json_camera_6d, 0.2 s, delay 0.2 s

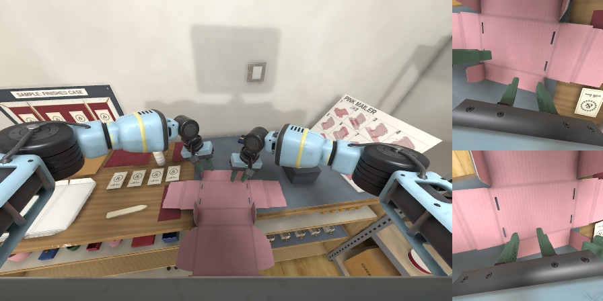R 49 117 628, -25 74 63, -96 -10 -26, 36. L -83 74 633, 25 73 64, -97 14 21, 36. Base. Head 0 41. Camera 584, 0 -75 -66
{"right": {"position": [0.049, 0.117, 0.628], "rotation": [0.130, 0.668, -0.733, -0.960, -0.099, -0.261], "gripper": 0.036}, "left": {"position": [-0.083, 0.074, 0.633], "rotation": [-0.063, 0.673, -0.737, -0.967, 0.143, 0.212], "gripper": 0.036}, "base": [0.000, 0.000, 0.000], "head": [-0.002, 0.720]}

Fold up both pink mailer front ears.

{"right": {"position": [0.037, 0.131, 0.617], "rotation": [0.785, 0.448, -0.428, -0.609, 0.431, -0.666], "gripper": 0.036}, "left": {"position": [-0.094, 0.067, 0.646], "rotation": [-0.496, 0.614, -0.614, -0.850, -0.199, 0.487], "gripper": 0.076}, "base": [0.000, 0.000, 0.000], "head": [-0.002, 0.720]}
